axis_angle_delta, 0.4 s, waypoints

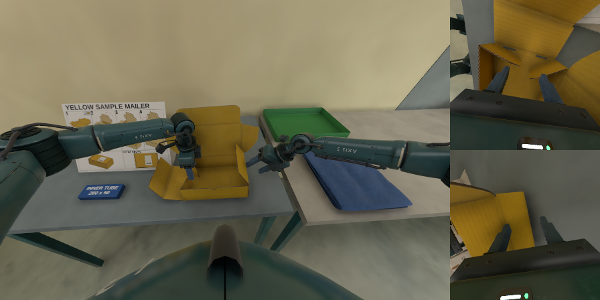R 508 -123 79, 20 58 -79, 3 -81 -59, 61. L 494 130 84, 0 1 -100, 100 6 0, 63. Base. Head 0 43. Camera 111 -1 545, 73 0 -68, 0 -100 0

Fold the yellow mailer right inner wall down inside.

right position: 0.0 2.3 -2.5; rotation: -0.89 -0.43 -0.18 25.4; gripper: 6.1
left position: -0.5 -0.2 -1.1; rotation: -0.27 0.80 -0.53 1.6; gripper: 6.2
base: 0.0 0.1 0.0
head: -0.8 0.0
